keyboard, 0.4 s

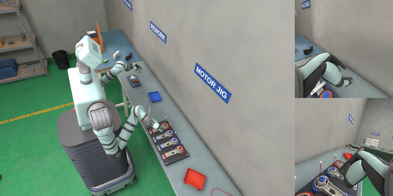R 99 973 700, 63 77 8, 45 -27 -85, 0, tips 18 37 68, 14 40 105, 5 37 62. L -59 919 1278, 79 61 -9, -11 0 -99, 18, tips 13 -18 105, 12 -61 106, 5 -36 62. Base. Camera 1080, 0 70 71, 100 0 0

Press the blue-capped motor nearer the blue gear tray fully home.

R> d39 f37 w15 j1
